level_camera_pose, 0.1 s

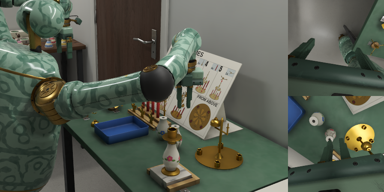R 139 478 1220, 1 100 1, 100 -1 8, 19. L -349 434 1714, 0 100 0, 54 0 -84, 110. Base. Camera 636, 0 35 94, 100 -1 0
R535619555501600501600499508019 L413608679500600500554500416110 B500500500

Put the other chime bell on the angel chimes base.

R522622561500600500599500516019
